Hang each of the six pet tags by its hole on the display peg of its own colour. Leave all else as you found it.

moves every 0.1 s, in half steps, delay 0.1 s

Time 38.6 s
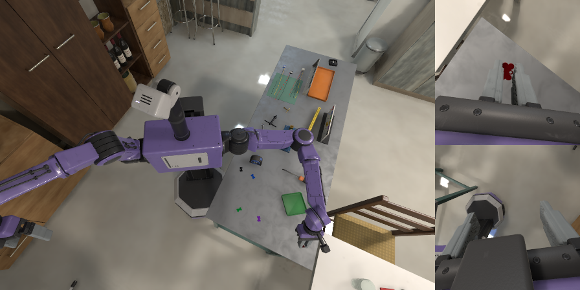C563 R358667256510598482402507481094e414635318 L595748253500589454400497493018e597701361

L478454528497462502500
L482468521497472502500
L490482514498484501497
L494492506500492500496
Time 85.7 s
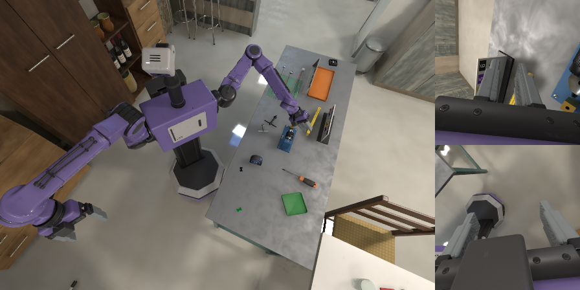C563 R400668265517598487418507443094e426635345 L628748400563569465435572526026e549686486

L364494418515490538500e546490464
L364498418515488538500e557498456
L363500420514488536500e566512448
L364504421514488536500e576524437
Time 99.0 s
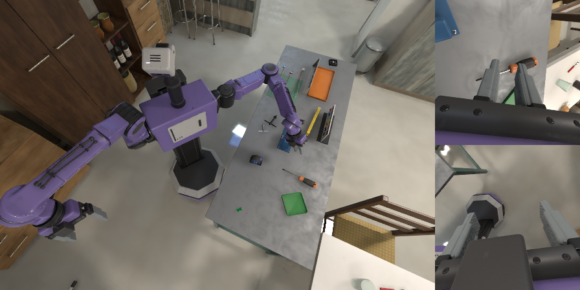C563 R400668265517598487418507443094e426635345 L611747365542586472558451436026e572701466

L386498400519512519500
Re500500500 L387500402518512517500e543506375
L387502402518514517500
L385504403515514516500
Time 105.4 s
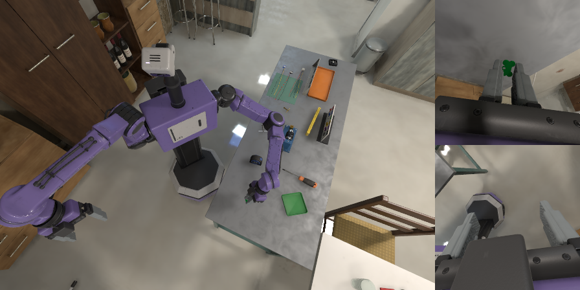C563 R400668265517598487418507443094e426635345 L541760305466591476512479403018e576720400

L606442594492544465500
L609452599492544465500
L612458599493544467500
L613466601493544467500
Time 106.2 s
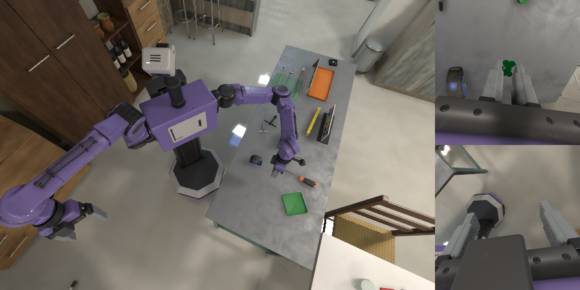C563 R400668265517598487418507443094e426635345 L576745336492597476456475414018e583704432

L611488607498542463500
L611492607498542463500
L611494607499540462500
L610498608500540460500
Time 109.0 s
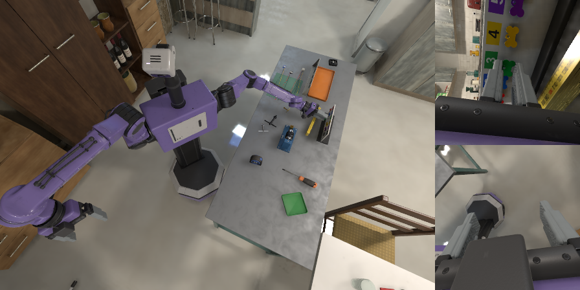C563 R400668265517598487418507443094e425636345 L673762434588523459480597510018e547728483

L502498496
L506498494
L508500495
L508500495
L509500496
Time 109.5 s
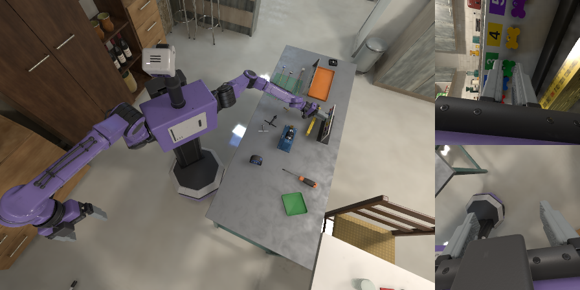C563 R400668265517598487418507443094e425636345 L673762433588523459480597510018e549728482

L509500496
L509502496
L508502495
hold
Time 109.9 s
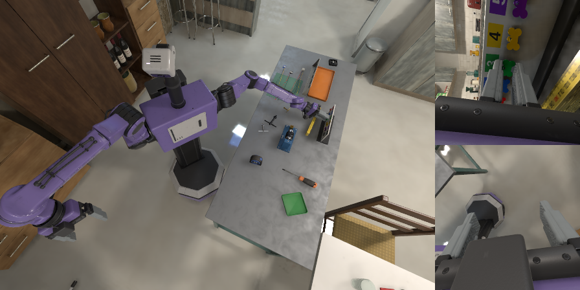C563 R400668265517598487418507443094e425636345 L675762432588523459480597510018e550728482

L505500497
hold
hold
hold
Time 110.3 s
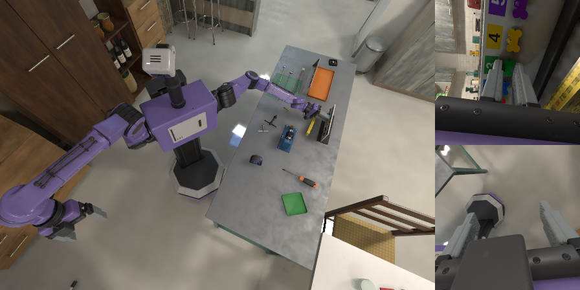C563 R400668265517598487418507443094e425636345 L676762432588523459480597510018e551728481

L500500500500500500508
hold
L498500501
L489496505
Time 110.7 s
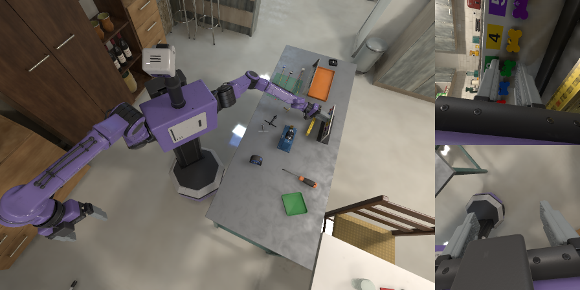C563 R400668265517598487418507443094e425636345 L676762432588523459480597510026e551728481

L476492511
L458486520
L444476524
L438458521499500503500
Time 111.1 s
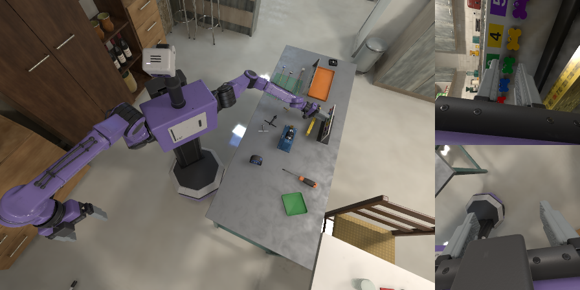C563 R400668265517598487418507443094e425636345 L673761433588523459479597510026e548727483

L435440513
L437430502
L439428494500500500540
L447436491502500499540
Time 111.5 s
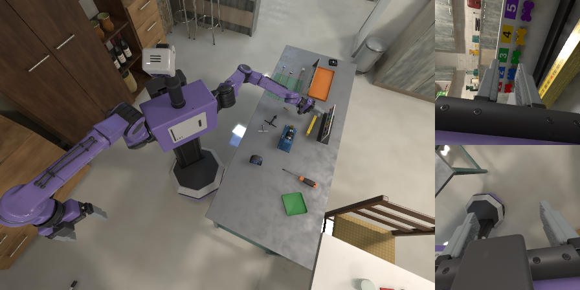C563 R400668265517598487418507443094e426636345 L661752436588524459478597510028e537720492

L454446491501500497540
L466460491499500498528
L477472494
L486484497
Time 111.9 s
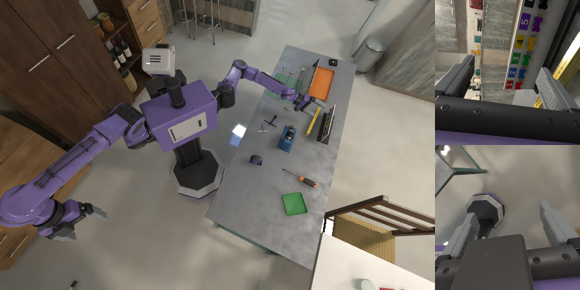C563 R400668265517598487418507443094e425636345 L655744435588523460479597510094e532717494

L493492497
hold
hold
hold
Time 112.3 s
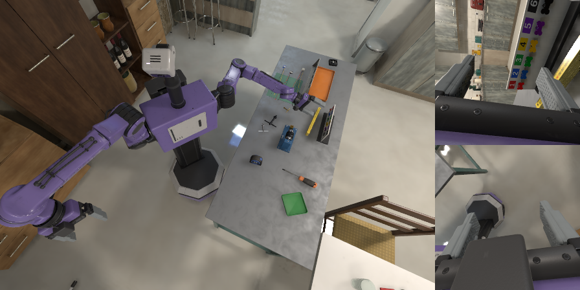C563 R400668265517598487418507443094e425636345 L653742434588523460479597510094e530716494

L494500494500504500500
L487498487500510500500
L477498479500516500500
L471496473500520500500
L471498473500520500500
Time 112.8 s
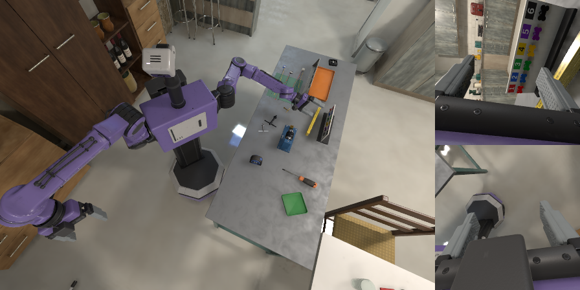C563 R400668265517598487418507443094e425636345 L651742432586523455480597511094e530714495

L477498479500516500500
hold
hold
L498500497
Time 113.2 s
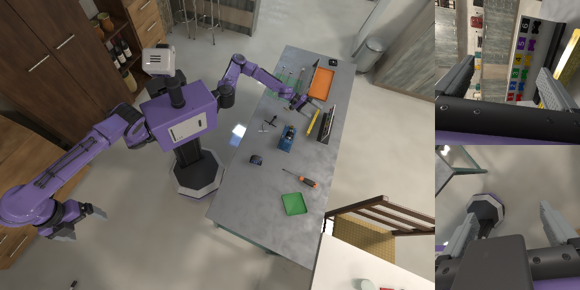C563 R400668265517598487418507443094e425636345 L647741429582523448480597513094e530709496

hold
hold
hold
hold
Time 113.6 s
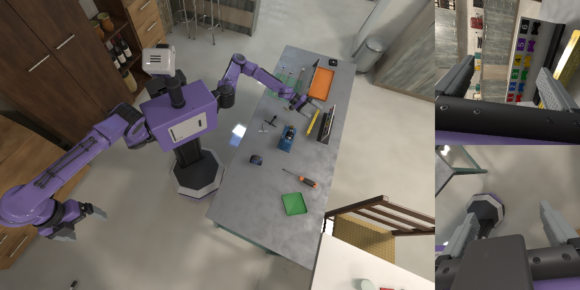C563 R400668265517598487418507443094e425636345 L647741428582523448481597513094e530709496

hold
hold
hold
hold
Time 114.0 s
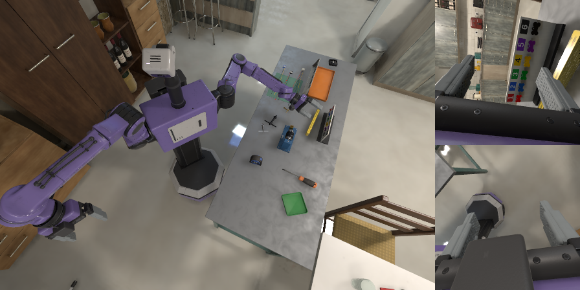C563 R400668265517598487418507443094e425636345 L647741428582523448481597513094e530709496

done
